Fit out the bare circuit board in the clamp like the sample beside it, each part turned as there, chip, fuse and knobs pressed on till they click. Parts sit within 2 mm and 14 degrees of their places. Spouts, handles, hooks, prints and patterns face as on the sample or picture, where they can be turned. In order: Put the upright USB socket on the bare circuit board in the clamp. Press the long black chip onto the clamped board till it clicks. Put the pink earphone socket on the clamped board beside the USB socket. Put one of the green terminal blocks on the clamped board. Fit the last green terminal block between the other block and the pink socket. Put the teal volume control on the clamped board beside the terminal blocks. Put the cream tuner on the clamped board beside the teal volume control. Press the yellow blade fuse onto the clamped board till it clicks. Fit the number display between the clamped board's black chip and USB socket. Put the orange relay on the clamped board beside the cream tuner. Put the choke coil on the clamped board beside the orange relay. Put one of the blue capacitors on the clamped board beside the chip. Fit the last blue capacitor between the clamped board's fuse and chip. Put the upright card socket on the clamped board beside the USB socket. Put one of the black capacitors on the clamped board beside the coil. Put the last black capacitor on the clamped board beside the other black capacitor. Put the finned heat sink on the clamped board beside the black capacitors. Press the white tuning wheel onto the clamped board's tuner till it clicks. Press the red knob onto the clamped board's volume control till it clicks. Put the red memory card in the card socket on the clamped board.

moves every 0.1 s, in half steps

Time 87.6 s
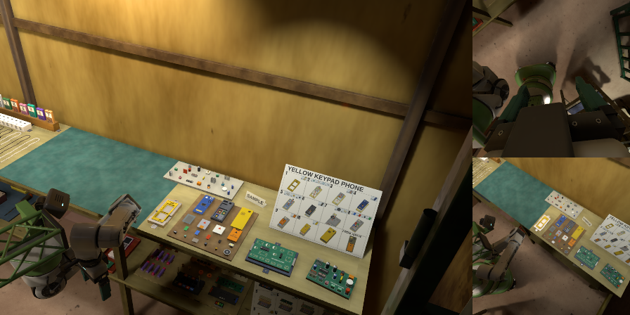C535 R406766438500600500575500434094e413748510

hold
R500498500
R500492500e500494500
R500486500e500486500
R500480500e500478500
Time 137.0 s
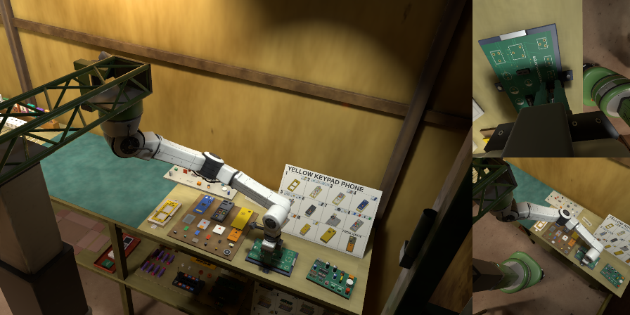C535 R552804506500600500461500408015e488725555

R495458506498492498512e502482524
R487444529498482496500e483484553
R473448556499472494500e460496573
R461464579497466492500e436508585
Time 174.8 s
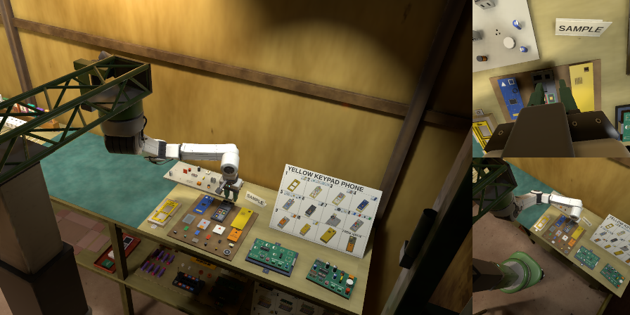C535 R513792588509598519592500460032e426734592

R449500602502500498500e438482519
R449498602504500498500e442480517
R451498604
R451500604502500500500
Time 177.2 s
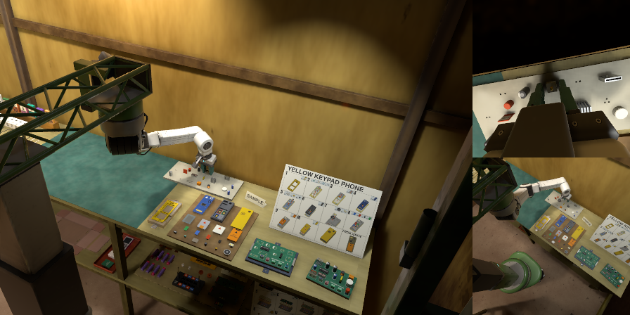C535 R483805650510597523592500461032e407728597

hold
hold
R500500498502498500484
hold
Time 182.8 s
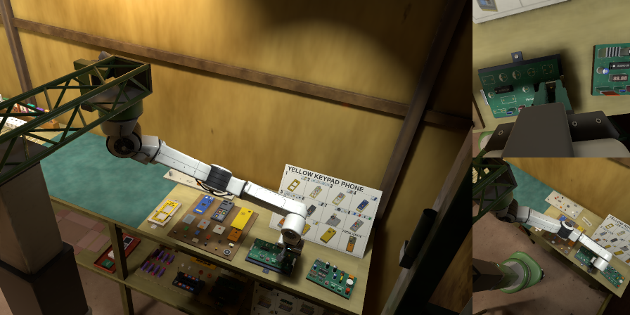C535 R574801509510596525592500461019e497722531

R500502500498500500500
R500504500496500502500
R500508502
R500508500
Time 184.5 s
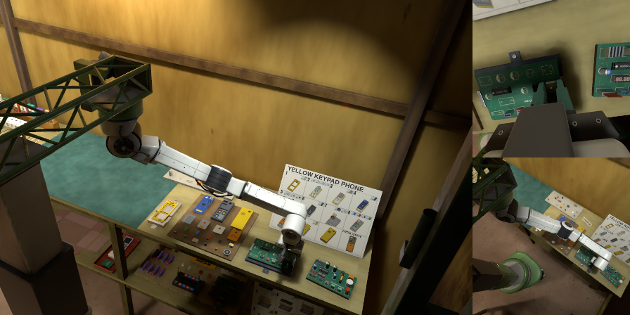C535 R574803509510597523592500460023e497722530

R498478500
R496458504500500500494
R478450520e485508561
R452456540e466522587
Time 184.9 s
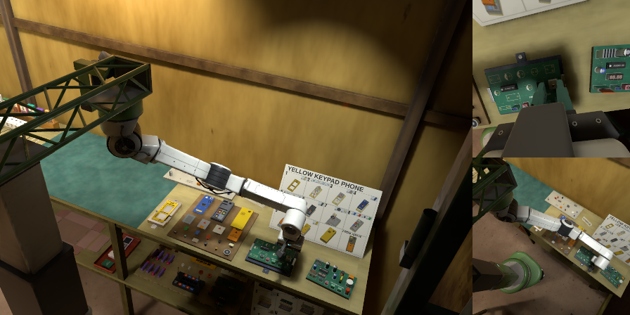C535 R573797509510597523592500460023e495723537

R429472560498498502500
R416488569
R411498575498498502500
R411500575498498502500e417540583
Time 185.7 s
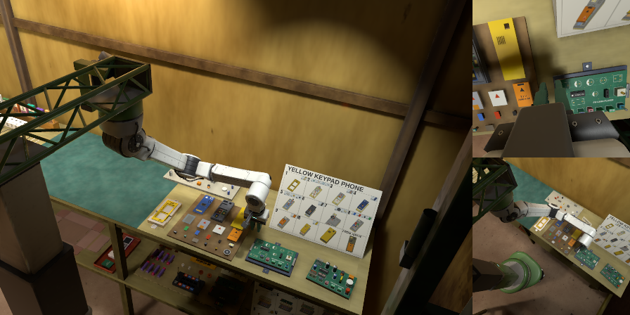C535 R541792538509597521593499463017e463738572

R428500592498498502500e409512550
R434500595498498502500e412506547
R437500597498498502500e416502543
R439502597498498502500e418498539
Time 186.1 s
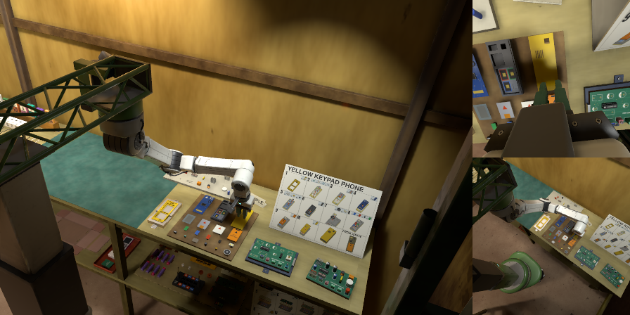C535 R525792560508598519593499464017e444740582

R441500599498498502500e421492535
R441500599498498502500e423490529
R441500599498498502500e426488526
R441500599e430486524
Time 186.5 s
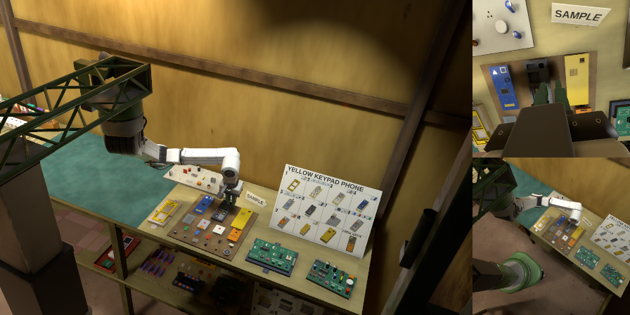C535 R514793578507598517594499465017e427738589

R441498597498498502500e434484520
R441498597498496502500e436484517
R441498599e440482515
R441500597e445480513
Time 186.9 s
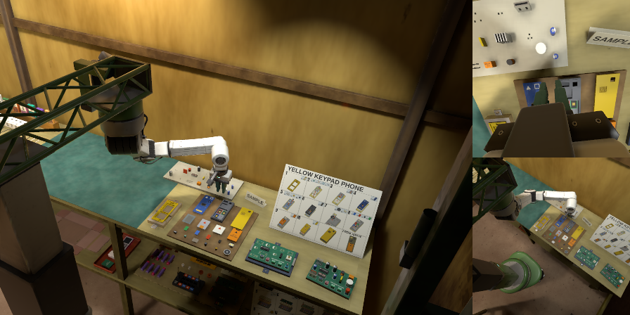C535 R500792601506599516594500467017e413735592

R441500597498498502500e451480512
R441500597e457480510
R441500599498498500500e461480511
R441502597498498500500e467480509
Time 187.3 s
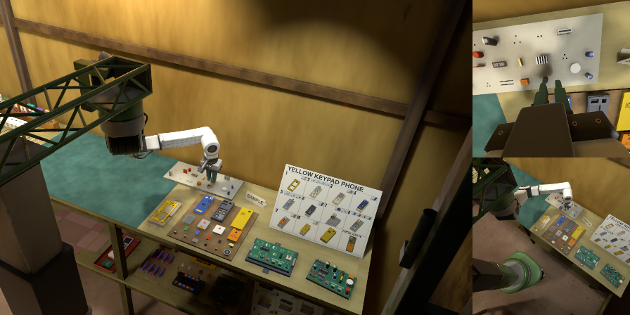C535 R488793622505599515595500468017e404731595

R446514588e477486506
R455526574498498502500e488492503
R470536548e498502498
R486538523e503508494
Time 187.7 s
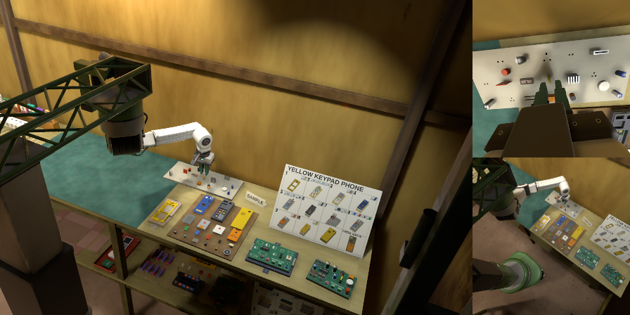C535 R478798638504599513595500469017e401729596

R495528506
R500516502
hold
hold
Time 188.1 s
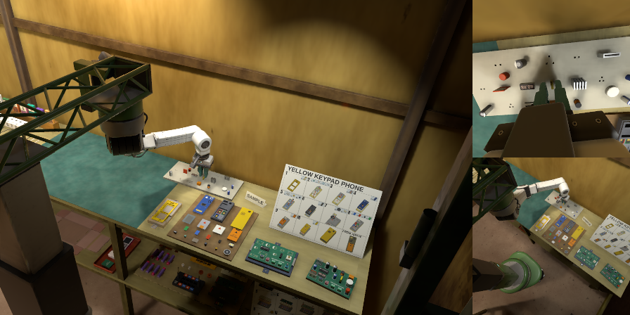C535 R478802639504599513595500469017e402730595

hold
hold
R500514498500506500500
R500528498500512500500
R500526498500510500500
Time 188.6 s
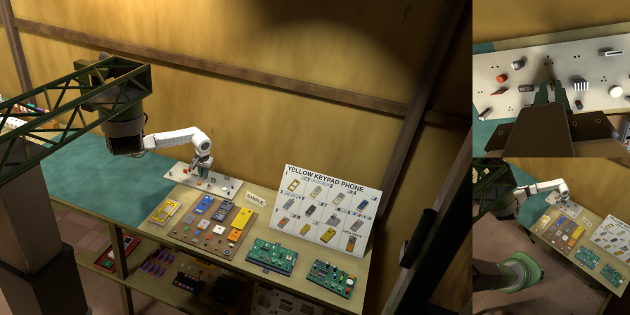C535 R478805638505599513594500465017e402731594

R500512500
hold
hold
R500500500500500500483
hold
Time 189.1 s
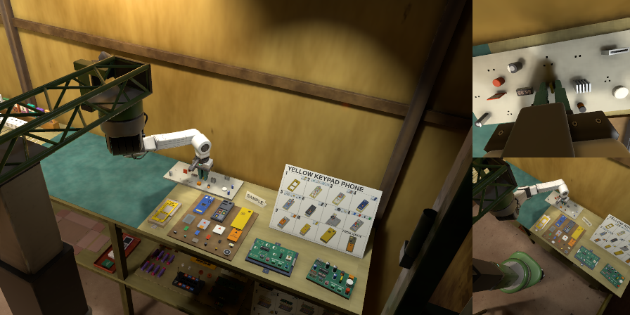C535 R478806639505599513593500463017e403732594

hold
R500498498
hold
hold
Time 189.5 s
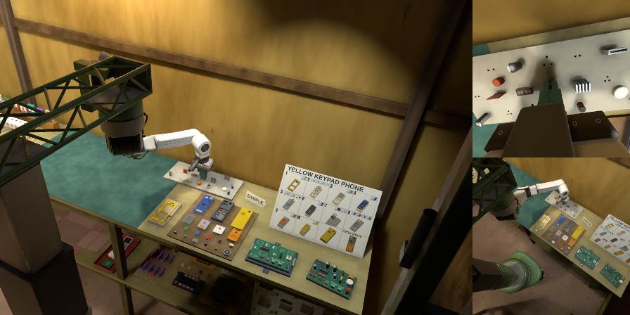C535 R478806638505599513593500463004e402732594

hold
hold
hold
R500480500
R502456498
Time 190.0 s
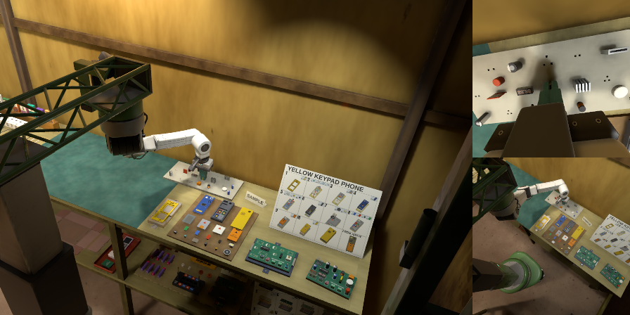C535 R478805638505599513593500463003e402731594

R510434483
R521428462e491478513
R538444437e503486510
R549470418500502500500
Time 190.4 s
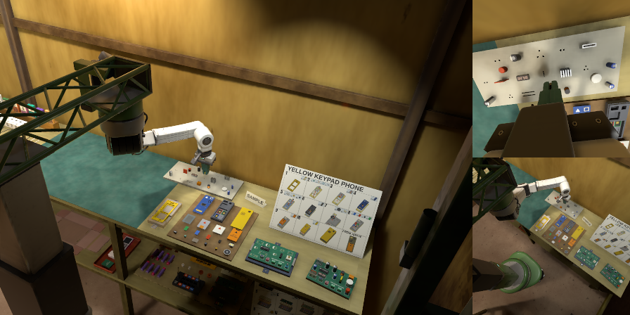C535 R482792631505599513593500463003e401728596

R556488406
R556496405
R557500403e543518492
R557500403e547516492
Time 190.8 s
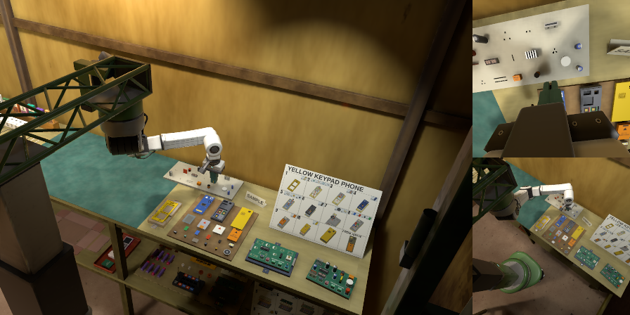C535 R494790611505599513593500463003e408732595

R557500403e553516491
R556500405e557518489
R556500405e561516485
R556500405498502500500e566516484
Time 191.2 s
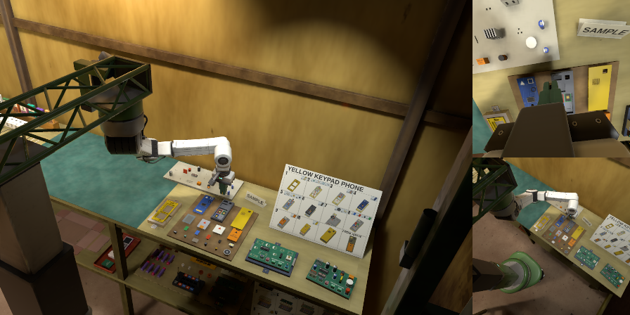C535 R506791591505599513593500463003e420735592

R556498405e568514480
R556500405e572514476
R556500405e574510474
R558500405
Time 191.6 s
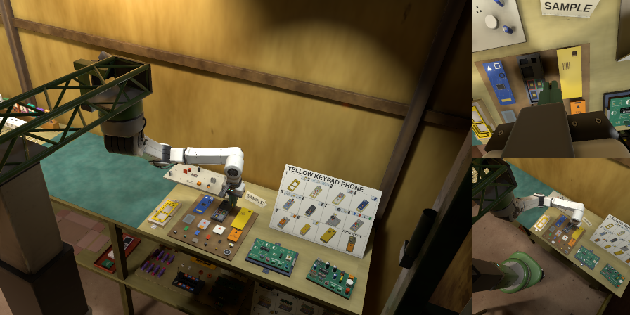C535 R517791571505599512592500462003e435738588

R556498405
R556498405
R560500405e582498461
R562500407e584490457
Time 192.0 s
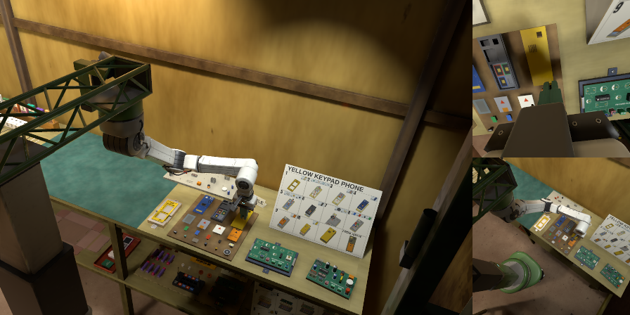C535 R530791551505599512592500462003e452739579

R568498414500502498500e584486453
R571498418e585482447
R577500420e587478443
R579500423
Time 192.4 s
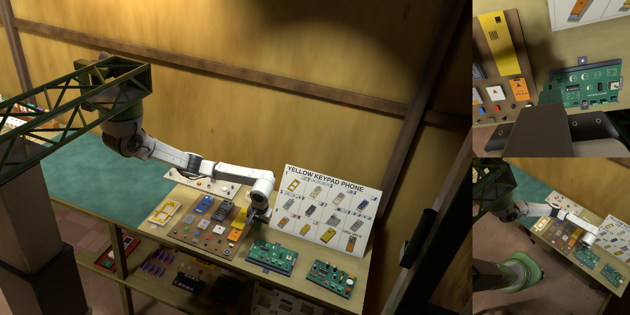C535 R544791533505599513592500461003e470735568

R581500425
R581502425
R574512432
R563524443
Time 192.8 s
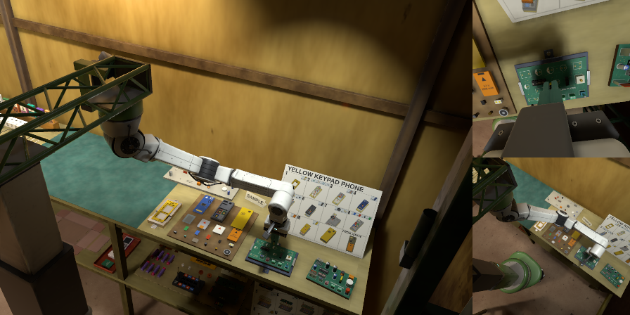C535 R561792517505599513592500461003e486728552

R541532465
R519534484
R506528499500502500500
R502516500
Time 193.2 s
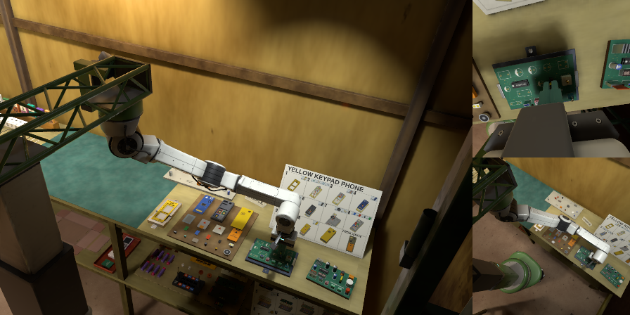C535 R566798512505599513592500461003e491727544

hold
R500500502
R500500502
hold
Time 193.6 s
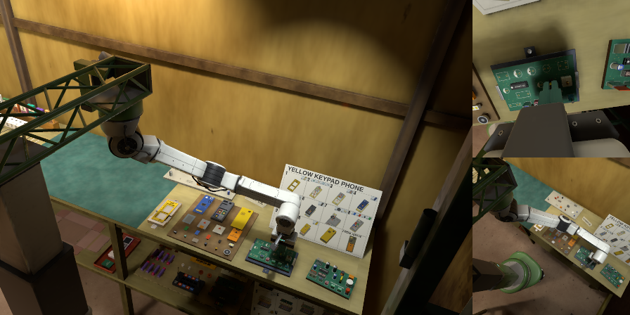C535 R566799512505599512592500460003e491727543

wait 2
R500502500
R500506500
R500510500
R500510500
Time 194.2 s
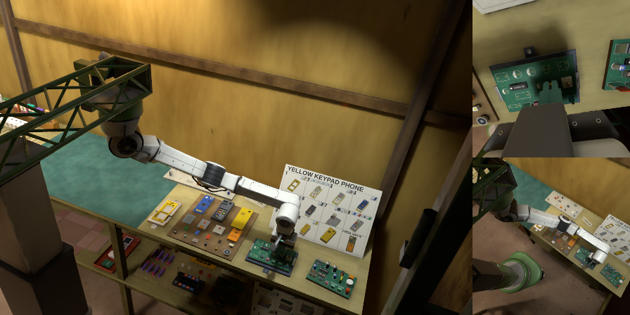C535 R566800512505599513592500460003e491727543

hold
hold
R500510500
R500514500
R500518500
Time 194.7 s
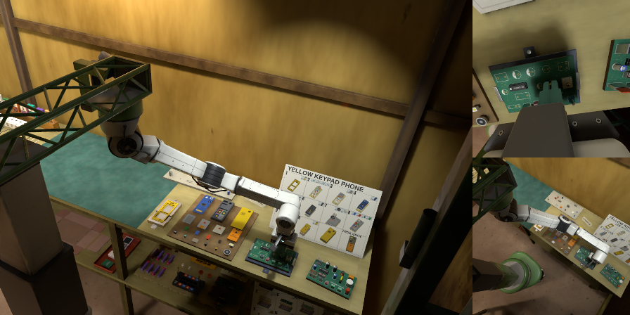C535 R567801512505599513592500461003e491727543

R500522500
R498524500
R498528500e498502496
hold
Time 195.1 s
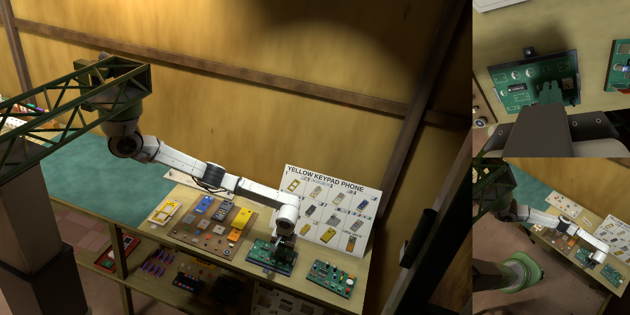C535 R567802512505599513592500461004e491727542

hold
hold
R498512500
R498502500
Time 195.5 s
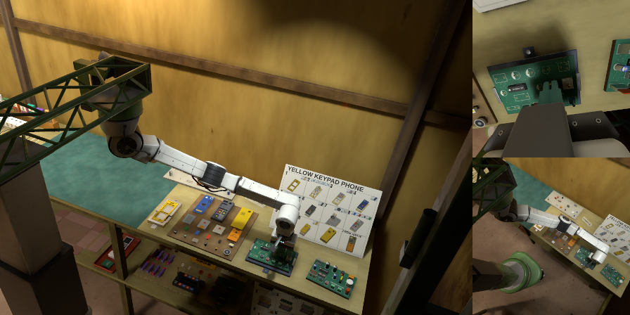C535 R567802512505599513592500461003e491727542

R498500500
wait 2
R500500498500500500510
R500500498500500500506
hold
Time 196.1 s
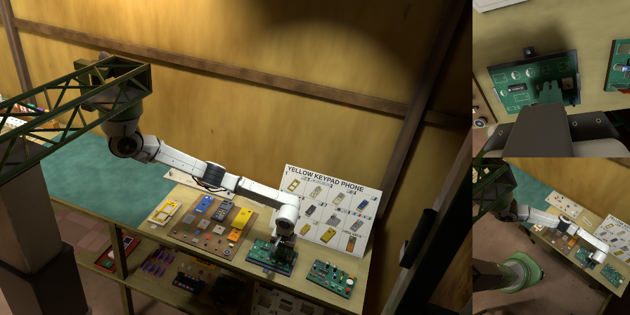C535 R567802512505599513592500461007e491727543

hold
hold
hold
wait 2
R498478502
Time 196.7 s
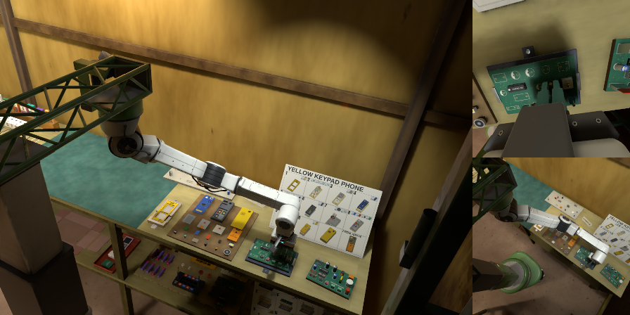C535 R567802512505599513592500460009e491727543

R491460507500500500535
R469454529
R443464553
R424478570e432532588
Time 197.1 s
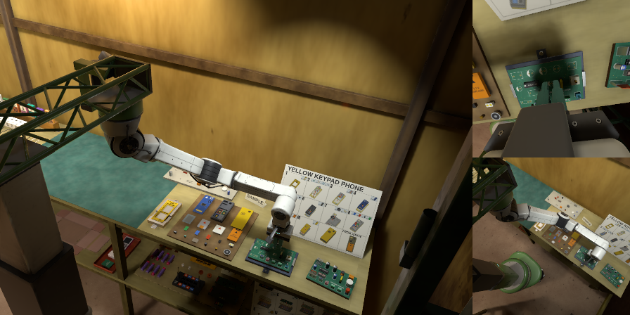C535 R562794516506599513592500460009e485729553

R415492575e420534585
R413500579e413536577
R413502581e410532566
R417502583e408526560
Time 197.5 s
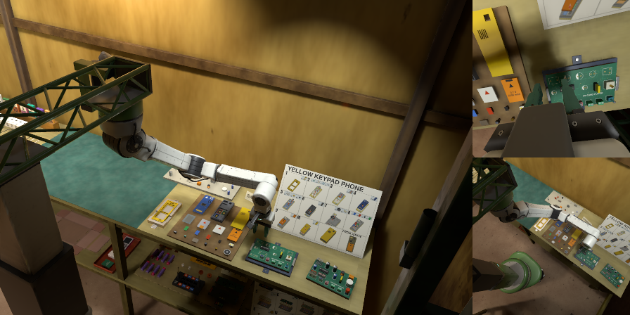C535 R543792534506599513592499460044e468736569

R420500585e407520554
R424500590e407516550
R428500592e410508546
R432502594e412504543
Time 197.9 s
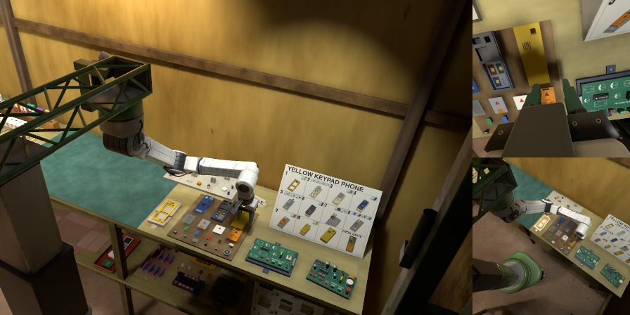C535 R527792553506599513592499460044e448740580

R434500595e414498539
R433500597e415494535
R435500597e417490531
R436500595e420488525
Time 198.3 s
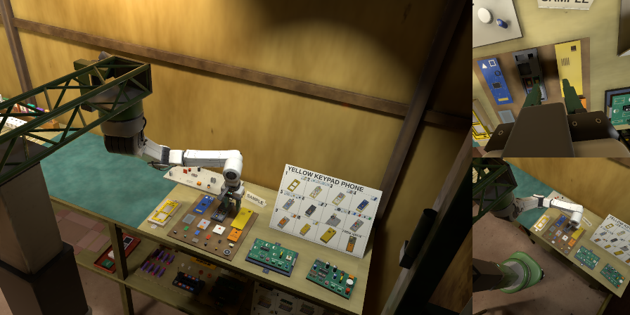C535 R514793573506599512592500460044e430739588

R434500595e420486523
R433500597e422484519
R436500595e428482516
R435498597e433480512
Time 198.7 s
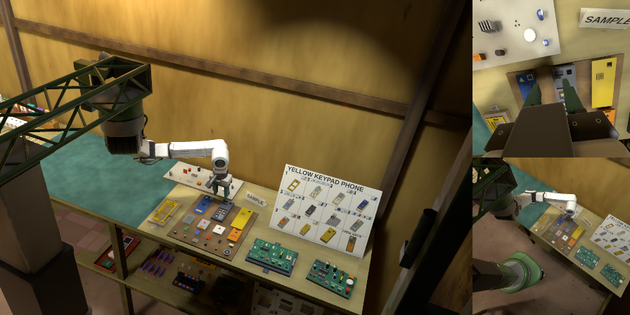C535 R500793593506599513592500460044e414736592

R436500595e437480511
R435500597e441480509
R436500595e445480507
R434498595e449478506
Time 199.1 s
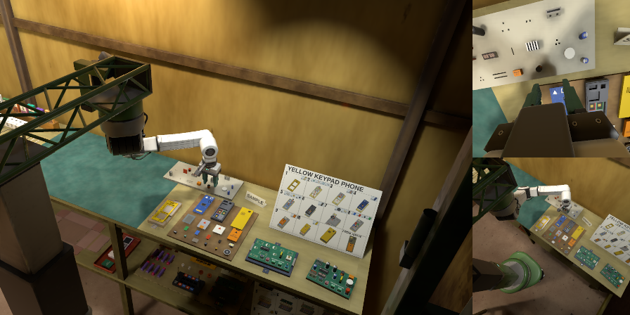C535 R486793614505599512592500460044e401732594

R434498595e455478504
R435500597e463478505
R438504595e471480506
R442516585e480488502
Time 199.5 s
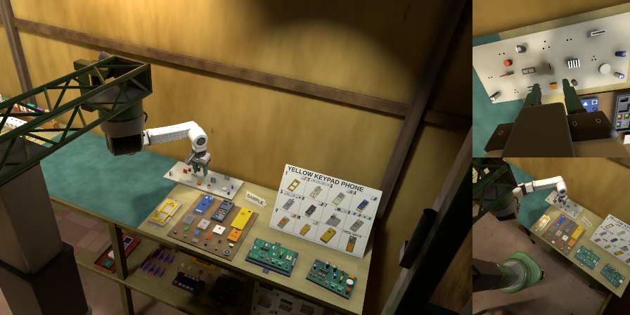C535 R473793634505599512592500460044e393727595

R450530572e488496499
R468540545e498506496
R486540521e505510494
R498528504
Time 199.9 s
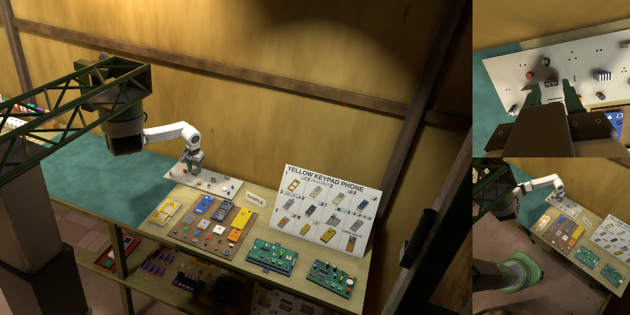C535 R466800644505599512592500460044e393728594

R500514502
R500506500
hold
hold
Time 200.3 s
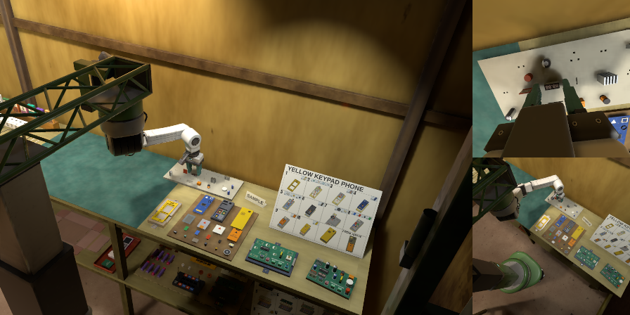C535 R466803644505599513592500460044e393728594

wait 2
R500510500
R498520500
R500520498
R500512500
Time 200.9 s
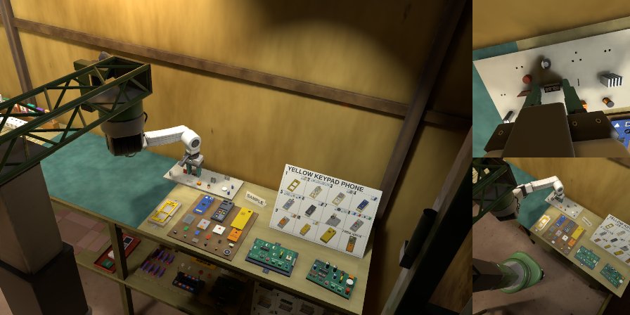C535 R465806644505599513592500461044e394730593

hold
hold
R500498500500500500483
hold
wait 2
